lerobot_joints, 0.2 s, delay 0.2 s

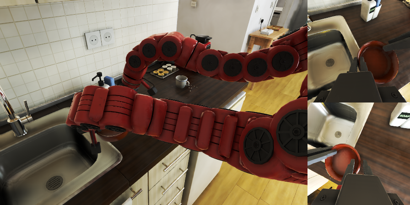R joints -2 17 -20 13 -20 -30 9, 661 145 1024, 26 22 -94, 32 -94 -13, 26. L joints 49 6 -28 23 -18 -33 -59, 658 255 1006, 52 -30 -80, -35 -93 11, 7. Torso joints 874. Camera 179 453 1459, 58 -58 -57, -71 -71 1
{"right_j1.pos": -2.2, "right_j2.pos": 17.0, "right_j3.pos": -19.9, "right_j4.pos": 13.3, "right_j5.pos": -20.4, "right_j6.pos": -29.9, "right_j7.pos": 9.1, "right_grip.pos": 32, "left_j1.pos": 49.1, "left_j2.pos": 6.3, "left_j3.pos": -27.5, "left_j4.pos": 22.5, "left_j5.pos": -18.4, "left_j6.pos": -32.7, "left_j7.pos": -58.9, "left_grip.pos": 9, "t1.pos": 874.0}

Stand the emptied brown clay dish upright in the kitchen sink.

{"right_j1.pos": -1.3, "right_j2.pos": 15.5, "right_j3.pos": -18.7, "right_j4.pos": 17.5, "right_j5.pos": -22.3, "right_j6.pos": -34.7, "right_j7.pos": 6.0, "right_grip.pos": 22, "left_j1.pos": 47.6, "left_j2.pos": 6.7, "left_j3.pos": -28.2, "left_j4.pos": 22.9, "left_j5.pos": -22.0, "left_j6.pos": -31.9, "left_j7.pos": -51.7, "left_grip.pos": 0, "t1.pos": 874.1}
